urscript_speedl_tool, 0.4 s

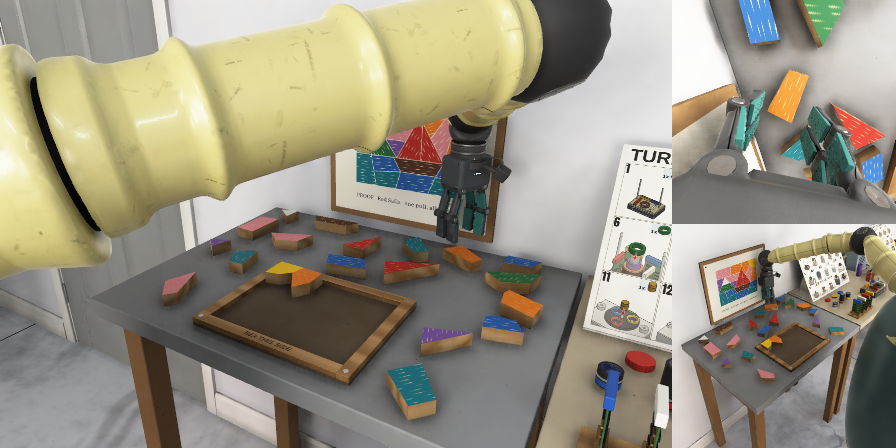R 242 382 915, 0 100 0, -85 -1 -53, 59. Base. Camera 455, 0 38 93, 100 1 0

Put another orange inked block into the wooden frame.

speedl(in_tool([0.001, -0.002, 0.007, 0.00, 0.00, 0.00]), a=5)
rq_move(121)
set_base([0.000, 0.000, 0.000])
